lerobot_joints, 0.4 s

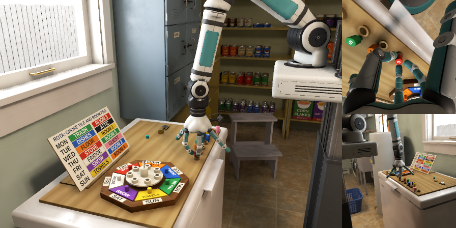R joints -27 47 122 0 12 -50, 422 182 50, 0 0 -100, 24 97 0, 26, tips 0 -20 146, 113 -37 129, 12 17 147, -12 17 147, -112 -37 129. Torso joints 861. Base. Camera 162 1226 568, 31 -89 -32, -94 -33 -1
{"j1.pos": -26.6, "j2.pos": 46.9, "j3.pos": 121.5, "j4.pos": -0.1, "j5.pos": 11.6, "j6.pos": -49.6, "grip.pos": 16, "thumb_x.pos": 0.0, "thumb_y.pos": -20.3, "thumb_z.pos": 146.4, "index_x.pos": 112.9, "index_y.pos": -37.1, "index_z.pos": 129.1, "middle_x.pos": 12.4, "middle_y.pos": 17.0, "middle_z.pos": 147.0, "ring_x.pos": -12.5, "ring_y.pos": 17.0, "ring_z.pos": 146.6, "little_x.pos": -112.4, "little_y.pos": -36.6, "little_z.pos": 129.1, "t1.pos": 860.7, "forward.pos": 0.0, "left.pos": 0.0, "turn_left.pos": 0.0}

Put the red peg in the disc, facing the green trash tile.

{"j1.pos": -26.7, "j2.pos": 47.7, "j3.pos": 121.1, "j4.pos": -0.2, "j5.pos": 11.2, "j6.pos": -49.5, "grip.pos": 1, "thumb_x.pos": 0.0, "thumb_y.pos": -12.5, "thumb_z.pos": 146.5, "index_x.pos": 112.8, "index_y.pos": -37.1, "index_z.pos": 129.2, "middle_x.pos": 6.9, "middle_y.pos": 9.4, "middle_z.pos": 146.2, "ring_x.pos": -8.1, "ring_y.pos": 11.0, "ring_z.pos": 146.7, "little_x.pos": -111.9, "little_y.pos": -36.6, "little_z.pos": 129.7, "t1.pos": 860.8, "forward.pos": 0.0, "left.pos": 0.0, "turn_left.pos": 0.0}
